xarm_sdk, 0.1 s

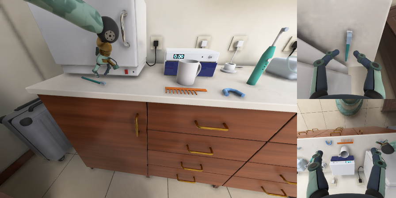R 351 -66 1187, 0 0 -100, 0 100 0, 83, tips 0 -50 96, 0 49 97. L 502 257 845, 20 45 -87, -91 40 0, 25, tips 0 18 96, 0 -18 97. Camera 125 11 979, 84 11 -53, 13 -99 0
right.set_servo_cartesian([350.7, -66.4, 1187.5, -179.9, -0.1, -180.0])
right.set_gripper_position(850)
right.move_thumb(0.0, -49.5, 96.5)
right.move_index(0.0, 49.0, 96.9)
left.set_servo_cartesian([502.3, 256.7, 845.5, -179.9, 29.7, -113.8])
left.set_gripper_position(256)
left.move_thumb(0.0, 17.9, 96.3)
left.move_index(0.0, -18.1, 97.3)

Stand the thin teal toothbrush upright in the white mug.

right.set_servo_cartesian([351.3, -65.4, 1187.4, -179.9, 0.0, -180.0])
left.set_servo_cartesian([512.1, 294.4, 832.8, -180.1, 29.8, -113.9])
left.set_gripper_position(250)
left.move_thumb(0.0, 18.6, 95.9)
left.move_index(0.0, -17.3, 96.7)
